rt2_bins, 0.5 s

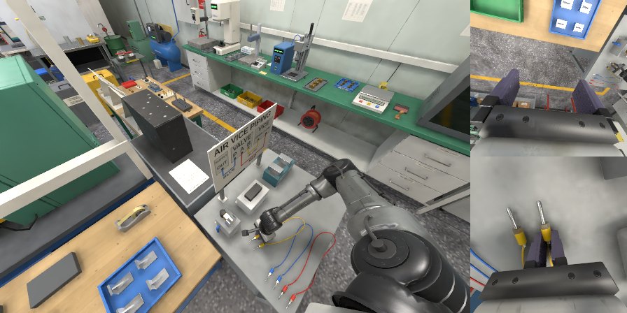R 262 -292 865, 6 14 -99, 93 -36 0, 12. L 404 331 1397, 0 0 -100, 0 -100 0, 94. Base. Camera 213 -56 1717, 44 -47 -77, -73 -69 0

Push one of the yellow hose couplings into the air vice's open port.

0 128 121 163 128 128 128 255 128 128 128 128 128 128 0 128 128 128
